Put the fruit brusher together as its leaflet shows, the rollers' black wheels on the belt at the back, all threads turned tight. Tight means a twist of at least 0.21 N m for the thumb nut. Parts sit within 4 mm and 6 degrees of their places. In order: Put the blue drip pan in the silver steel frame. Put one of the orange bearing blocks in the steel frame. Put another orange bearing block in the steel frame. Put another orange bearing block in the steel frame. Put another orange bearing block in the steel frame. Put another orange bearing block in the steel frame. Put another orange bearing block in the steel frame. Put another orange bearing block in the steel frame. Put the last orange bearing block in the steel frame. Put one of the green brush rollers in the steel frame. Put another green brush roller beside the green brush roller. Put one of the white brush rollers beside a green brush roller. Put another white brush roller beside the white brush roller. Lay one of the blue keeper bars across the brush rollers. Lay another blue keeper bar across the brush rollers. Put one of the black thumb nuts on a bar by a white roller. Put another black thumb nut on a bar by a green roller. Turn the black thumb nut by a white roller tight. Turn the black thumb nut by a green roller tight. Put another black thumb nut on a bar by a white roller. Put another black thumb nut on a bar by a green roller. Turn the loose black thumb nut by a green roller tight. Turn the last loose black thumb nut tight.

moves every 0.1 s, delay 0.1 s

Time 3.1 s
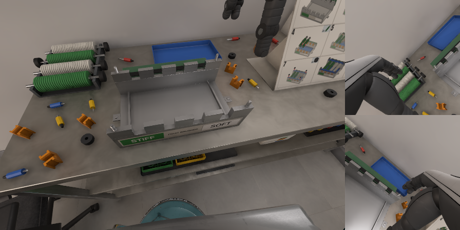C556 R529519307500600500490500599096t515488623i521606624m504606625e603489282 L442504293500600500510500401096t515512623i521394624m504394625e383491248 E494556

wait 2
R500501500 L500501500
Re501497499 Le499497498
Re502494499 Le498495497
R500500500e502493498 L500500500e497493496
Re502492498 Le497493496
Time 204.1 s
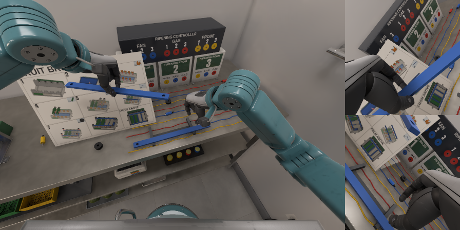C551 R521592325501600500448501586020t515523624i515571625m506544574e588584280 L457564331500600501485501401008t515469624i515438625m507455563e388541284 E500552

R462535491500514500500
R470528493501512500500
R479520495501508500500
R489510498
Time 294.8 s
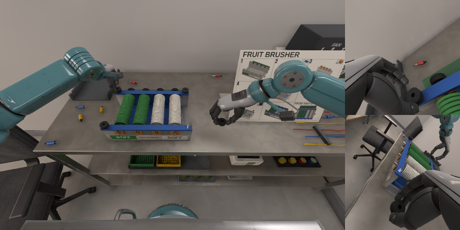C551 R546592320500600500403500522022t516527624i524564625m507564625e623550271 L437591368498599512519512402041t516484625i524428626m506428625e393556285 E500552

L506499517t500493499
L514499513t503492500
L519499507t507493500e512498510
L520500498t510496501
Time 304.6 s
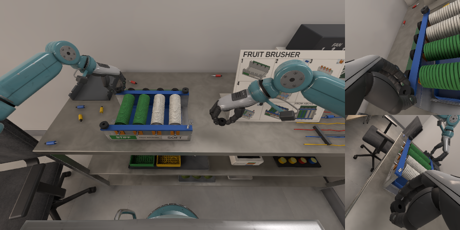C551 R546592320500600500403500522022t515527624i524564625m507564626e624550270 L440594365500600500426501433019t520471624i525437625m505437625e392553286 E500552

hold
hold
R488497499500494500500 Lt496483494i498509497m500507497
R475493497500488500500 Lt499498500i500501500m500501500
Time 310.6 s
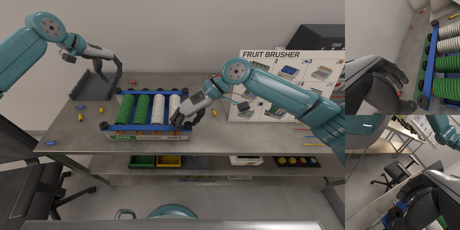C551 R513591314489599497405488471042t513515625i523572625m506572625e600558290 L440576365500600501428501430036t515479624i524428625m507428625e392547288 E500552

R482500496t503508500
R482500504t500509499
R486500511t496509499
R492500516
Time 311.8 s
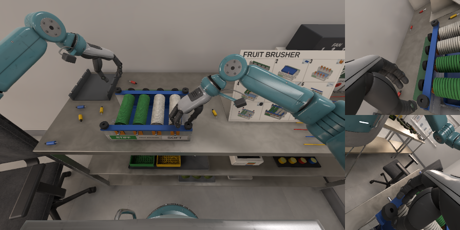C551 R513591318488599497405488471036t509521624i523572625m506572625e599558291 L440576365500600501428501430036t515479624i524428625m507428625e392547288 E500552

R491501483t508501501
R485501488t508506500
R481500495t505509499
R481500503t501512499
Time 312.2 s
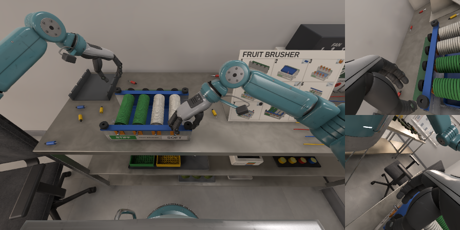C551 R511592312489599497405489471045t517512625i523572625m506572625e599559291 L440576365500600501428501430036t515479624i524428625m507428625e392547288 E500552

R485500512t497511499
R491500518t495508499
R500500519t493502500
R508500516t493498500e500495502
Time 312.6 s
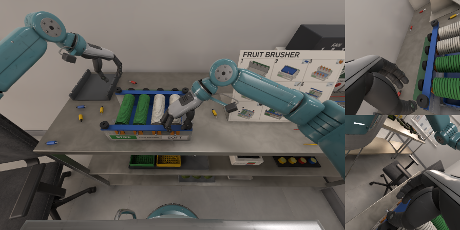C551 R505592315489599497405488471030t521527624i523572625m506572625e594559294 L440576365500600501428501430036t515479624i524428625m507428625e392547288 E500552

R513500509t495496500
R517501503t496494501
R516501495t499493501
R513501490t501492501
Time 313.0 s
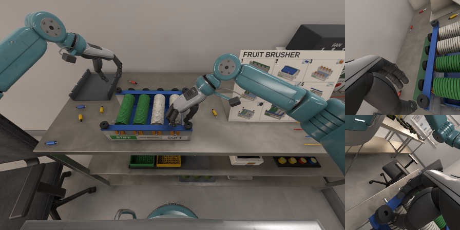C551 R509592320489599497405488471030t513528623i523572625m506572625e596558293 L440576365500600501428501430036t515479624i524428625m507428625e392547288 E500552

R508501491t504493501
Rt507496501
Rt507499501
Rt506501501
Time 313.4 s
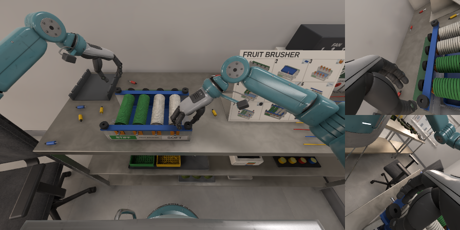C551 R514592317489599497405488471039t510519624i523572625m506572625e600558291 L440576365500600501428501430036t515479624i524428625m507428625e392547288 E500552

Rt504502500
Rt503503500
R499500495t501504500
R498500488t501505500
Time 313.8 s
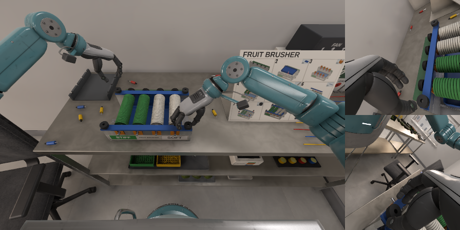C551 R513592317489599497405488471040t517517625i523572625m506572625e600558291 L440576365500600501428501430036t515479624i524428625m507428625e392547288 E500552

R495500485
R488500486t501508499
R483500492t500509499
R481500500t498509498
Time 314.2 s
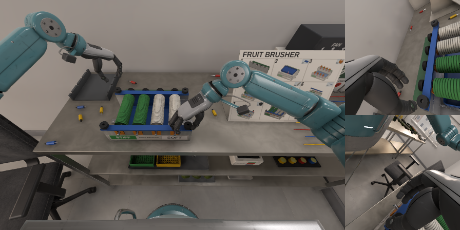C551 R511592312489599497405488471041t518516625i523572625m506572625e600559290 L440576365500600501428501430036t515479624i524428625m507428625e392547288 E500552

R484500509t497507498
R489500516t496504499
R497500518t496501500
R505500517t497498500
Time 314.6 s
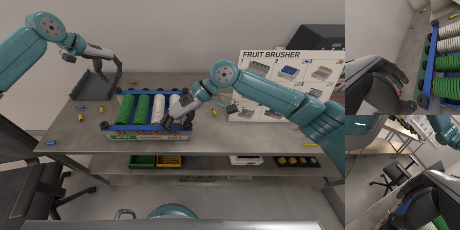C551 R505592314489599497405488471030t517527623i523572625m506572625e594560294 L440576365500600501428501430036t515479624i524428625m507428625e392547288 E500552

R511500512t499496501
R516501506t500494501
R517501499t501494501e514496494
R516501492t502493501
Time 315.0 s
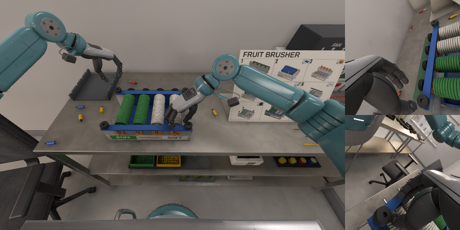C551 R509592320488599497405488471031t513526623i523572625m506572625e595559293 L440576365500600501428501430036t515479624i524428625m507428625e392547288 E500552

R511501485t504494501
R503501481t505497501
R495500482t506500501
R488500485t506503500
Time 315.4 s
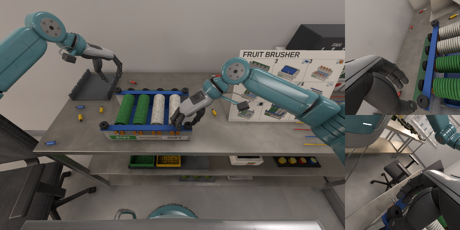C551 R513592316489599497405488471040t512517624i523572625m506572625e600558290 L440576365500600501428501430036t515479624i524428625m507428625e392547288 E500552

R483501491t504507500
R481500499t502509499
R483500508t499510499
R488500515t495509499
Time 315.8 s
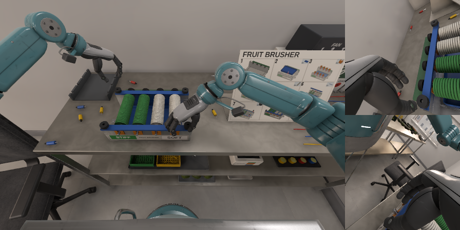C551 R508592312489599497405488471041t522516625i523572625m506572625e597559292 L440576365500600501428501430036t515479624i524428625m507428625e392547288 E500552

R496500518
R504500518t491500500
R511501513t494497500
R516501507t495494500
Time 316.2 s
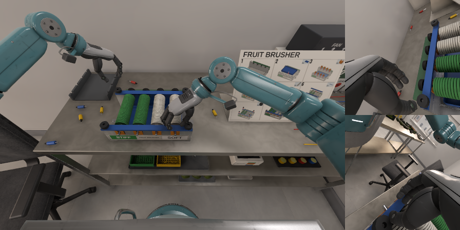C551 R506592318489599497405488471029t517528624i523572625m506572625e594559294 L440576365500600501428501430036t515479624i524428625m507428625e392547288 E500552

R519502500501500496500t498493501
R520505493503500490500t500492501
R515505491503500490500t503493501
R507502495502500495500t503497501
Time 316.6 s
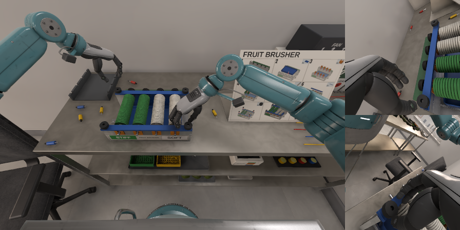C551 R513593319495600499404495471035t511522624i523572625m506572625e597557293 L440576365500600501428501430036t515479624i524428625m507428625e392547288 E500552

Rt503500500
Rt502502500
hold
Rt500505500i500496500m500495500
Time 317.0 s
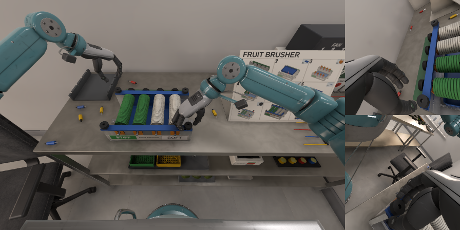C551 R516594317500600500404500471037t515520624i523572625m506572625e598557292 L440576365500600501428501430036t515479624i524428625m507428625e392547288 E500552

Rt500505500
Rt500505500i500496500m500495500
Rt500504500i500496500m500495500
Rt500504500i500496500m500495500
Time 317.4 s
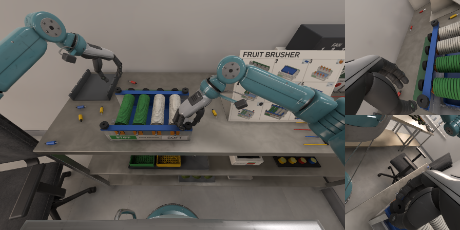C551 R515594318500600500404500471028t515525624i523568625m506567625e598557292 L440576365500600501428501430036t515479624i524428625m507428625e392547288 E500552

Rt500499500i500496500m500495500
Rt501506498i500498499m500497498
Rt502519494i499493497m500493496
Rt503531489i498487496m499488494
Rt503531488i498486496m499486494
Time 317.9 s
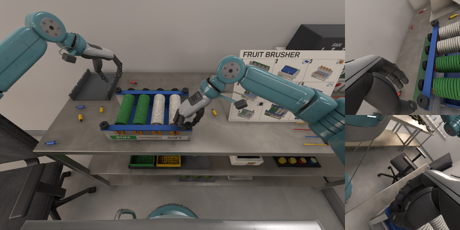C551 R515594318500600500404500471022t515528624i524566625m506564625e598557292 L440576365500600501428501430036t515479624i524428625m507428625e392547288 E500552

R499499499500504500500i498485495
R499499499500511500500
R499499499500515500500
R499499500500517500500t505530488e510496495
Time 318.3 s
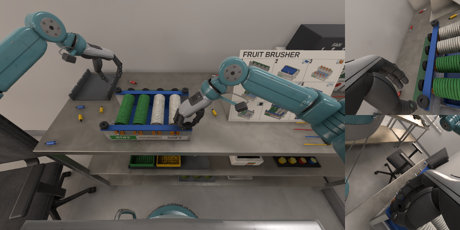C551 R516594317500600500402500481020t514529624i524565625m506563624e600557292 L440576365500600501428501430036t515479624i524428625m507428625e392547288 E500552

R499499500500518500500
R499499500500518500500
R499499500500517500500
R499499500500517500500
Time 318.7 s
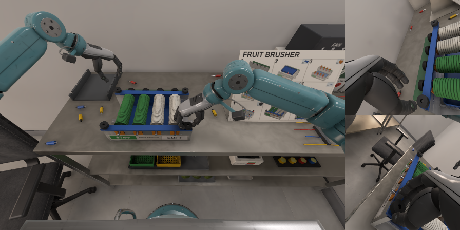C551 R516594317501600500400501507019t512529624i524564625m506563624e603556289 L440576365500600501428501430036t515479624i524428625m507428625e392547288 E500552

R499499500500518501500
R499499500500518501500t510530488
R499499501500518500500
R499499501501518500500
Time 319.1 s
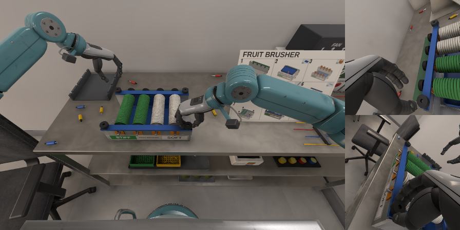C551 R515594317500600500405500532019t510529624i524564624m506563625e606556288 L440576365500600501428501430036t515479624i524428625m507428625e392547288 E500552

R499499501501517500500
R499499501500517500500t512530488
R499499501500518500500
R499499500500519500500
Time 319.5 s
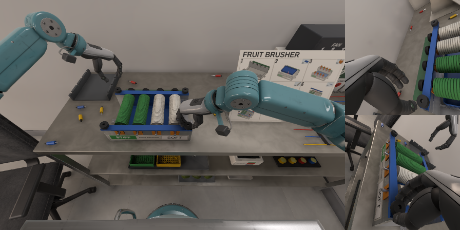C551 R516594317500600500416500555019t510529623i524563624m506563624e606557287 L440576365500600501428501430036t515479624i524428625m507428625e392547288 E500552

R499499500500518500500t514531488
R499499501500518500500
R499499501500516500500e493501505
R499499500500511500500t516531487m499486494
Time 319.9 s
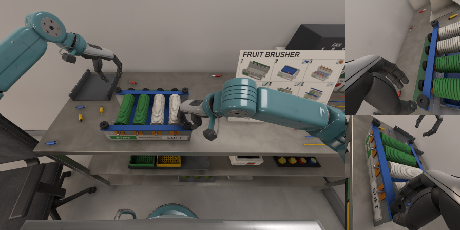C551 R515594317500600500433500574018t509530623i524563624m506563625e603560288 L440576365500600501428501430036t515479624i524428625m507428625e392547288 E500552

R499499500501508500500
R499499500500507500500t518531487
R499499500500507499500
R499499500500507499500
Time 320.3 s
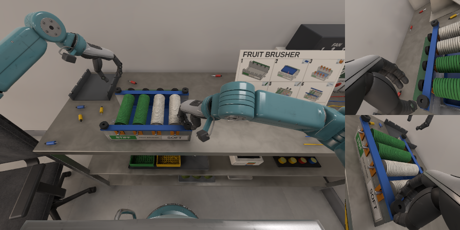C551 R516594317500600500442500581018t509530623i524563624m506563625e602560289 L440576365500600501428501430036t515479624i524428625m507428625e392547288 E500552

R500500500500500500500t519531487i497487496
hold
Rt520531486
R499500500
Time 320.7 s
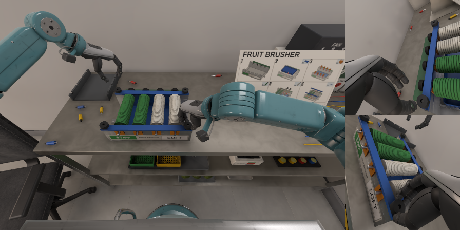C551 R516594317500600500442499581018t510530623i524563625m506563625e602560289 L440576365500600501428501430036t515479624i524428625m507428625e392547288 E500552

hold
R500500500500500500500t520531486i497486495
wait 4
Rt512518495i498492498m500492497
Rt501502500i500499500m500499500
Rt500499500i500501500m500501500
Rt501499500i500502500m500501500
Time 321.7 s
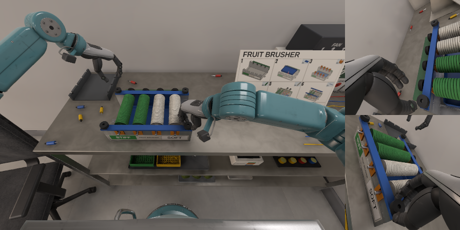C551 R516594317499600501441499581020t510529624i525564625m506564625e602560288 L440576365500600501428501430036t515479624i524428625m507428625e392547288 E500552

Rt502499500i500502500m500502500
Rt502498500i500503500m500503500
Rt503492500i500507500m500508500
Rt505492500i499506500m500506500
